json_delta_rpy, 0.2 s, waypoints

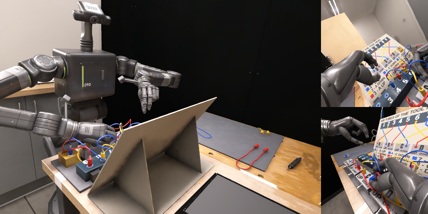R 421 -152 927, -22 74 -63, 86 46 23, 19, tips 15 30 124, 23 63 126, 6 64 125, -10 40 66, -22 39 60. L 491 -22 1035, 51 -39 -77, -67 38 -64, 26, tips 15 -26 125, 23 -68 126, 7 -67 126, -10 -41 66, -22 -39 59. Base. Camera 1003 -562 1292, -60 74 -32, 76 65 8

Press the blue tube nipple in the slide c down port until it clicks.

{"right": {"position": {"x": -0.1, "y": -0.1, "z": -0.1}, "grip": 0.12, "thumb": {"thumb_x": 0.0, "thumb_y": 4.0, "thumb_z": 0.0}, "index": {"index_x": 0.0, "index_y": -5.0, "index_z": 0.0}, "middle": {"middle_x": 0.0, "middle_y": -5.0, "middle_z": 0.0}, "ring": {"ring_x": -0.1, "ring_y": 0.0, "ring_z": -0.1}, "little": {"little_x": 0.3, "little_y": 0.0, "little_z": 0.1}}, "left": {"position": {"x": 0.0, "y": -0.3, "z": -0.1}, "thumb": {"thumb_x": 0.1, "thumb_y": -0.1, "thumb_z": 0.0}, "index": {"index_x": 0.0, "index_y": -0.2, "index_z": 0.1}, "middle": {"middle_x": -0.1, "middle_y": 0.6, "middle_z": 0.0}, "ring": {"ring_x": 0.0, "ring_y": 0.0, "ring_z": 0.2}, "little": {"little_x": 0.2, "little_y": 0.0, "little_z": 0.0}}, "base": {"forward": 0.0, "left": 0.1, "turn_left": 0.0}}
